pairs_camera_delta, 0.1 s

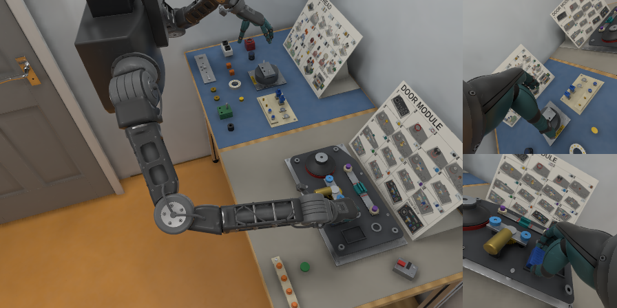R 330 190 1148, 13 46 88, 95 -31 3, 40, tips 15 19 124, 24 73 125, 6 74 125, -10 43 56. L 91 -444 1454, 8 64 77, -99 -2 13, 96, tips 15 12 123, 21 -106 124, 4 -106 125, -13 -107 122. Base. Camera 1097, -8 -63 -77

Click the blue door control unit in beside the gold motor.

R: position x=-2 y=+4 z=-2 rotation rx=-1.5 ry=-0.2 rz=+0.3 grip=-15 thumb thumb_x=+4 thumb_y=+39 thumb_z=-13 index index_x=-2 index_y=-20 index_z=-5 middle middle_x=-1 middle_y=-19 middle_z=-7 ring ring_x=+0 ring_y=+0 ring_z=+0 | L: position x=+0 y=+0 z=+0 | base forward=+0 left=+0 turn_left=+0.0
